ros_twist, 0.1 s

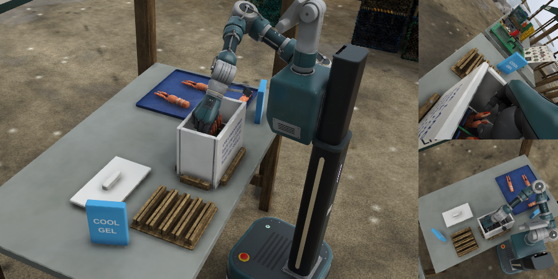R 269 239 171, 14 2 -99, -18 98 -1, 13, tips 15 27 124, 15 66 126, 7 44 65, -10 42 58, -22 41 53. Base. Camera -419 1312 1063, 43 -69 -58, -83 -55 4

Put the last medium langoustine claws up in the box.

twist: {linear: {x: 0.000, y: 0.000, z: 0.000}, angular: {x: 0.00, y: 0.00, z: 0.00}}
gripper: {position: 0.000}
thumb: {thumb_x: -0.010, thumb_y: -0.030, thumb_z: 0.010}
index: {index_x: 0.000, index_y: 0.030, index_z: 0.010}
middle: {middle_x: 0.000, middle_y: 0.000, middle_z: 0.000}
ring: {ring_x: 0.000, ring_y: 0.000, ring_z: 0.000}
little: {little_x: 0.000, little_y: 0.000, little_z: 0.000}
cmd_vel: {linear: {x: 0.000, y: 0.000}, angular: {z: 0.00}}
